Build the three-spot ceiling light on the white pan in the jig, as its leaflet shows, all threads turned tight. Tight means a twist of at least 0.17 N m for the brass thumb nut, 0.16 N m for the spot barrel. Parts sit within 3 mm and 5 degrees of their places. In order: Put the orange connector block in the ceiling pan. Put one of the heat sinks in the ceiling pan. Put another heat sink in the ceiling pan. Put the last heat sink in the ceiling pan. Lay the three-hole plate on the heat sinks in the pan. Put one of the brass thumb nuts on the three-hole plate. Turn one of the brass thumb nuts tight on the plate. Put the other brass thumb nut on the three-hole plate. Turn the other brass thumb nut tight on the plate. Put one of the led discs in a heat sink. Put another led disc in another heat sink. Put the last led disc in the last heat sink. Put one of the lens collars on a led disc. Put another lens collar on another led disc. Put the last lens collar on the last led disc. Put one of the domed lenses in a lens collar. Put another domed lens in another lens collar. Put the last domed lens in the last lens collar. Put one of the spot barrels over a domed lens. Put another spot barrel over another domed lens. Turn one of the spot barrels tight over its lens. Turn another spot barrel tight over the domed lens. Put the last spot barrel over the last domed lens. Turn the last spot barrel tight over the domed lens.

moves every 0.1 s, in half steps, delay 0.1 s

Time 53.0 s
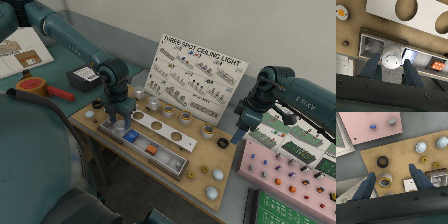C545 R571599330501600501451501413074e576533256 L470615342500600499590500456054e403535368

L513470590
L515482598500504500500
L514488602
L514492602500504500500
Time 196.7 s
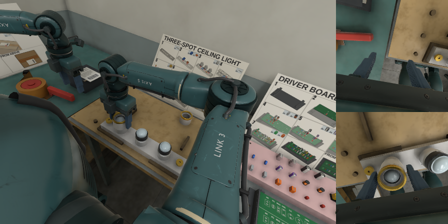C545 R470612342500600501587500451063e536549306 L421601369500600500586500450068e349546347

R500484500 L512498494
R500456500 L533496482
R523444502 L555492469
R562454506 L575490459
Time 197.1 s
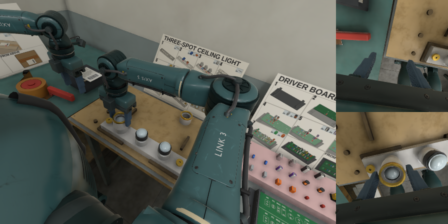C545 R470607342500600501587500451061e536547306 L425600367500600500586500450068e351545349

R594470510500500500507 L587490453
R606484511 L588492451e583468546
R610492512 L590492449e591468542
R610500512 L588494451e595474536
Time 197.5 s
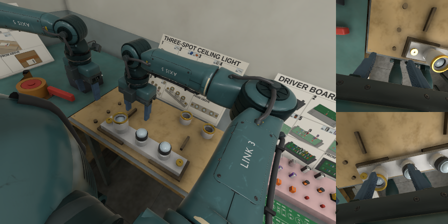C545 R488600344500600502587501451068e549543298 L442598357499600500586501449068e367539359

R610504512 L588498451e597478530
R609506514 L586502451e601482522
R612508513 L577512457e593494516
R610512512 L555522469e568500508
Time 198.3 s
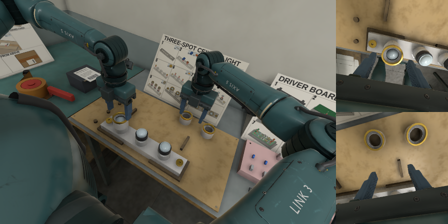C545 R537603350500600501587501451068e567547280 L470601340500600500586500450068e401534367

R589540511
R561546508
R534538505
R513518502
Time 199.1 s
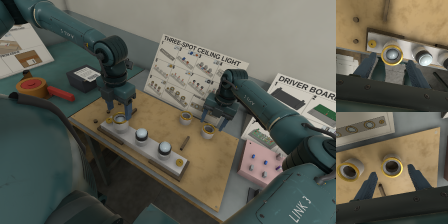C545 R558614352500600501587500451068e569553277 L470601340500600500586500450068e400534367

R500524500 L500524500
R497538500 L500538500
R499540502 L500540500
R500536500 L500536500
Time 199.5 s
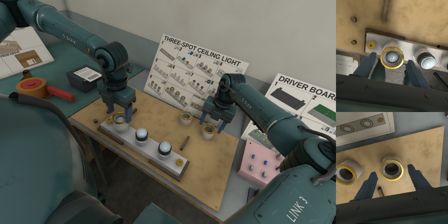C545 R558619352500600501587500451068e569555277 L470606340500600500586500450068e401537368

R500528500 L500528500
R500518500 L500518500
R500508500 L500508500
hold
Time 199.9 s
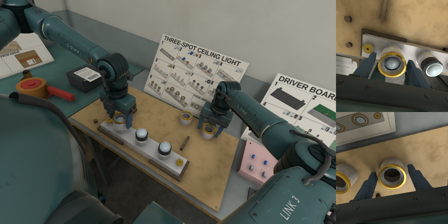C545 R558625352500600501587500451068e568558278 L470613340500600500586500449068e402540369

hold
R500500500500500500460 L500500500500500500460
R500500500500500500460 L500500500500500500460
R500500500500500500460 L500500500500500500460
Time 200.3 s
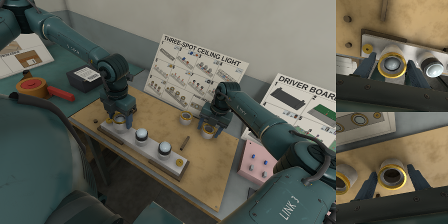C545 R558625352500600501587500451062e568558278 L470613340500600500586500449064e402540369

R500500500500500500460 L500500500500500500460
R500500500500500500490 L499500502500500500460
R500500500500500500490 L499500502500500500490
R500500500500500500490 L500500500500498500490
L500500500500498500490
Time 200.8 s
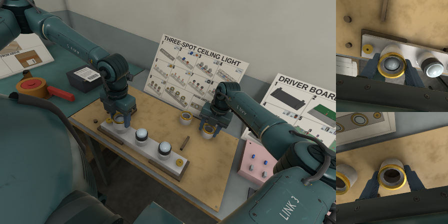C545 R558625352500600501587500451053e568558278 L470613340500600500586500449053e402540369

L500500500500500500500
hold
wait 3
R500474500
R495448496
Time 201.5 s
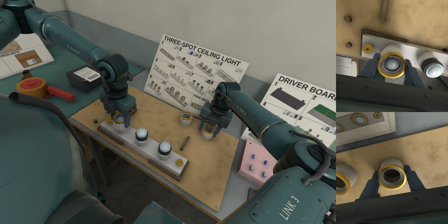C545 R558625352500600501587500451053e568558278 L470613340500600500587500450053e402540369

R481426486
R465418474
R447424461e513460475
R430440450e511466478
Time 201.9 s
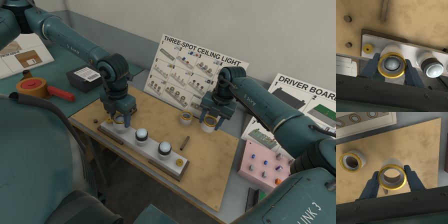C545 R552609348501600502587500451053e571552275 L470613340500600500587500450053e402540369

R422454445e509470477
R417466441e505482486
R414478439e503490492
R410486436e500486497
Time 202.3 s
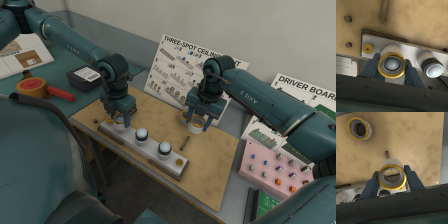C545 R535599335501600502587500451053e573545270 L470613340500600500587500450053e402540368

R412498437
R415508440
R431518452
R451526466
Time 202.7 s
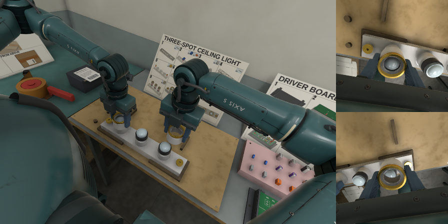C545 R516599322501600502587500451053e572544270 L470613340500600500587500450053e402540369

R473518483
hold
R498500499
hold
R500500500
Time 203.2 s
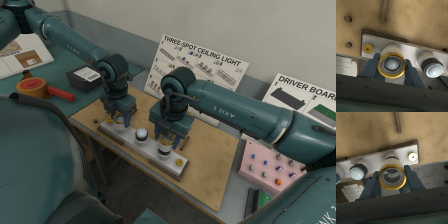C545 R511603319501600501587500451053e571545273 L470613340500600500587500450053e402540369

R500504500
R500508500
R500510500
R500510500
R500510500
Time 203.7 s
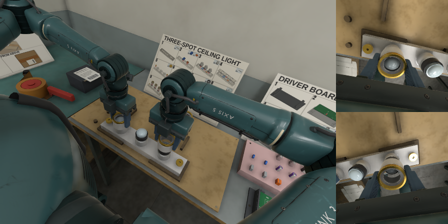C545 R511604319501600501587500451053e571546273 L470613340500600500587500450053e402540369

R500510500
R500510500
R500510500
R500510500
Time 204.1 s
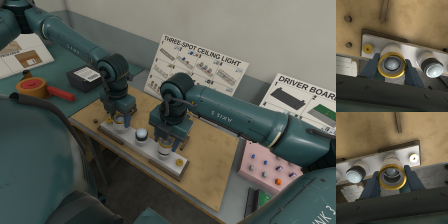C545 R511606319501600501587500451053e571547273 L470613340500600500587500450053e402540369

R500510500
R500510500
R500510500
R500510500
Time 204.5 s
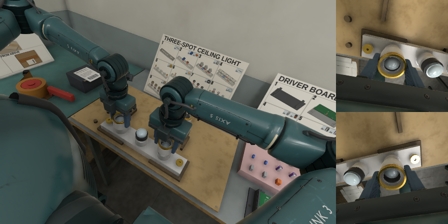C545 R511609319501600501587500451053e571548273 L470613340500600500587500450053e402540369

R500510500
R500510500
R500508500
R500506500
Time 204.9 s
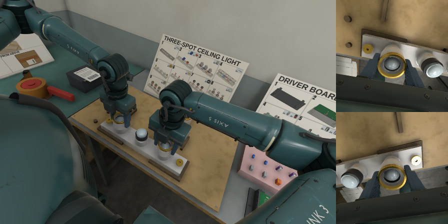C545 R511611319500600501587500451053e571550273 L470613340500600500587500450053e402540369

hold
hold
R500500500
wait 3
R500502500500536500507 L500500500500536500508
R502502501500572500500 L500500500500572500500
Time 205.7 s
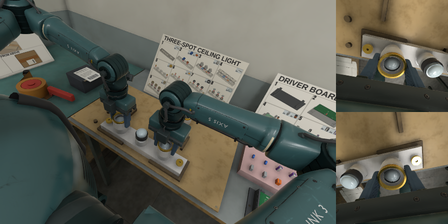C545 R511611319501600501587500451053e571550273 L470613340500600500587500450053e402540369

R502502501500584500500 L500500500500584500500
R502504501500586500500 L500500500500584500500
R500504500500586500500 L500500500500584500500e497498500
R500504500500584500500 L500500500500584500500
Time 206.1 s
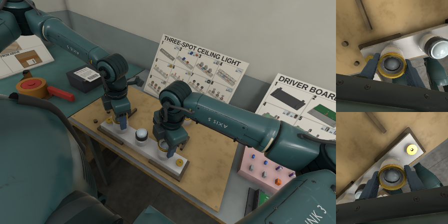C545 R511611319501600501545501411054e571551273 L470613340500600500544500410053e401542369

R500504500500584500500e499498502 L500502500500586500500
R500504500500578500500 L500502500500578500500
R500504500500550500500 L500500500500548500500
hold
